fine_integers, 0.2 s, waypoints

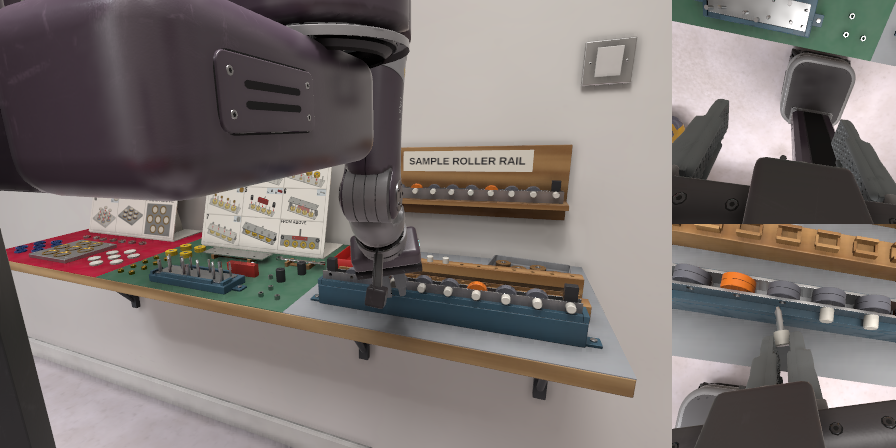R 365 -161 77, 62 5 -78, 28 -94 17, 12. L 332 254 310, 0 0 -100, 0 -100 0, 94. Base. Camera -197 -317 326, 88 40 -24, 41 -91 -4
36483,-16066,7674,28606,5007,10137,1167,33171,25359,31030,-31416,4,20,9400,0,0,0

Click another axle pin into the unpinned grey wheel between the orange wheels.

36503,-15299,6397,29531,936,10196,0,33150,25365,31016,-31420,4,6,9400,12,-1,3
